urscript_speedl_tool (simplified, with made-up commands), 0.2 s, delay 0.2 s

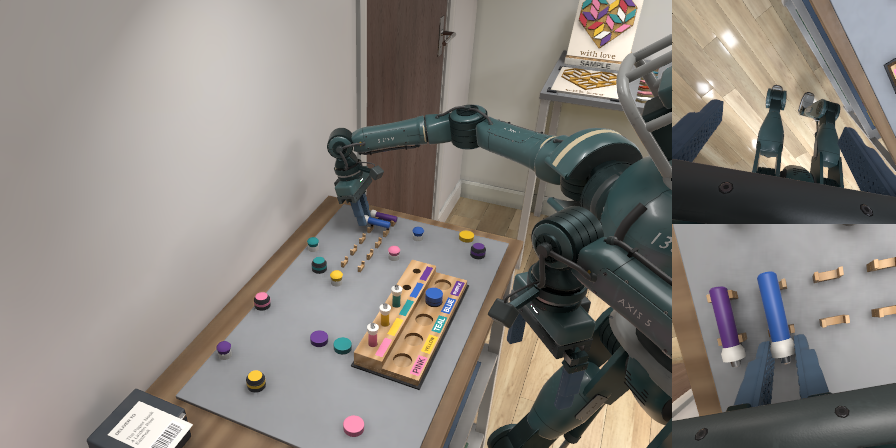R 49 869 1310, 26 96 -11, -41 0 -91, 21. L 254 626 579, 0 100 0, -28 0 96, 110. Base. Camera 913, -1 56 83, 100 3 0

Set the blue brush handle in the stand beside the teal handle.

right: speedl(in_tool([0.043, 0.049, -0.055, 0.08, -0.42, -0.53]), a=5)
right: rq_move(255)
left: speedl(in_tool([0.000, 0.000, 0.000, 0.00, 0.00, 0.00]), a=5)
left: rq_move(0)
set_base([0.000, 0.000, 0.00])
